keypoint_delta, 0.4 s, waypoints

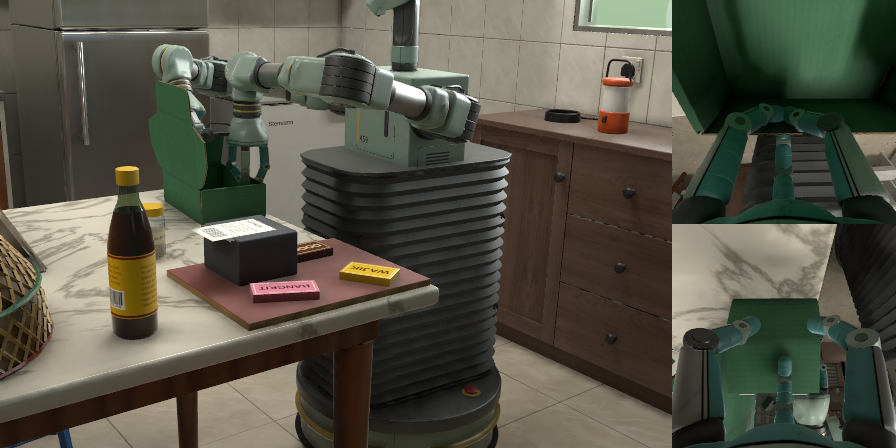R -317 362 1813, 27 85 -46, 96 -27 7, 58, tips 0 -38 147, 33 19 147, -31 19 146. L -184 400 1691, -1 100 0, -87 -1 49, 0, tips 0 5 145, 6 -3 145, -8 -5 145. Base. Camera 453, 1 27 96, 100 -2 0

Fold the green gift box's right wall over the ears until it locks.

R511514467490507510500508509t500500500i501500499m495500500 L500510500479500513526500486t500478486i473515476m529519475 B500500500
